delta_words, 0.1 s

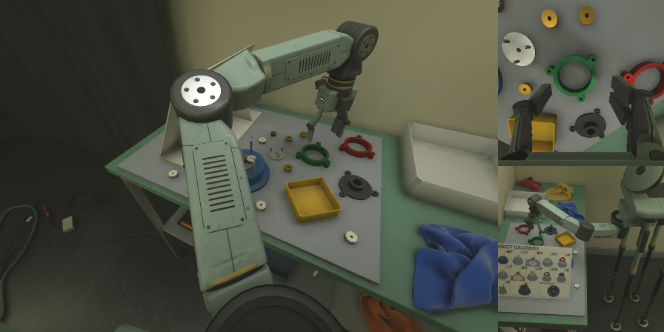R 229 356 495, 1 100 1, 95 -1 32, 87. Base. Head 18 45. Camera 458, 0 71 71, 100 0 0

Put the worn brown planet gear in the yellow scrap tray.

R left 65 up 20 near 15 tipnear 1 ccw 7 close 40 B500500500 E500500
